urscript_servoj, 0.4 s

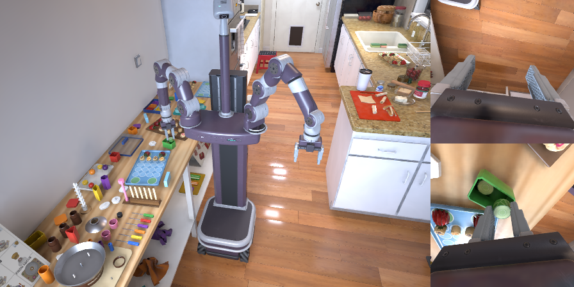R joints 126 22 50 104 16 13 -172, -72 -391 79, 14 9 -99, -50 86 0, 31. L joints 49 18 5 113 0 44 -49, 295 458 293, 0 0 -100, 0 100 0, 94. Torso joints 782. Base. Camera 1411 318 1154, -79 -21 -58, -23 97 -5
servoj([2.2035, 0.3915, 0.8694, 1.8109, 0.2758, 0.2335, -3.0036]) # right
rq_move(170) # right
servoj([0.8511, 0.3211, 0.0868, 1.9671, -0.0001, 0.7681, -0.8512]) # left
rq_move(0) # left
set_torso([0.782])
set_base([0.000, 0.000, 0.0000])

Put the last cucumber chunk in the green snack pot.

servoj([2.1900, 0.4292, 0.9097, 1.7548, 0.3146, 0.2101, -3.0299]) # right
rq_move(174) # right
set_base([0.000, 0.000, 0.0002])
